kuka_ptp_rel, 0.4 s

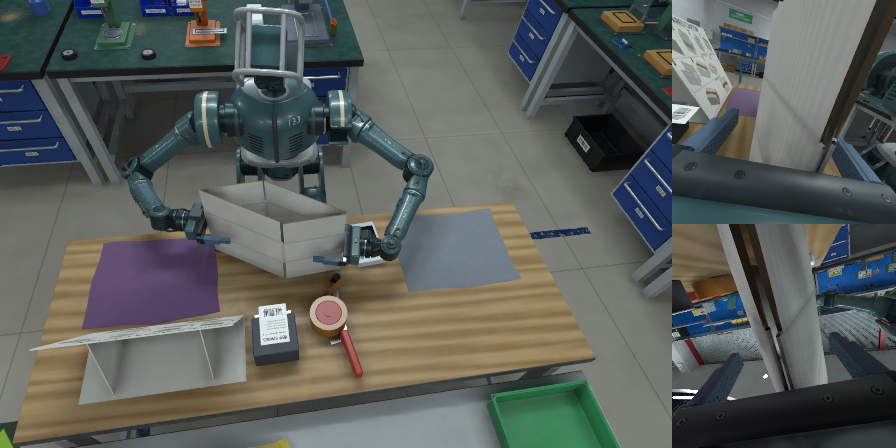R joints 15 56 -17 115 138 -52 -71, 407 -142 147, 15 99 -1, -99 15 1, 110. L joints 75 51 -86 80 -5 70 -99, 487 120 150, -16 -99 0, -99 16 1, 110. Torso joints 278. Base. Camera 1208 51 1167, -61 10 -79, 9 99 5

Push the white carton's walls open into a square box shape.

R: PTP_REL {A1 1.22, A2 -0.86, A3 -1.09, A4 -0.08, A5 -0.97, A6 0.04, A7 0.29}
L: PTP_REL {A1 -0.04, A2 -0.31, A3 0.07, A4 0.25, A5 -0.09, A6 -0.55, A7 0.09}
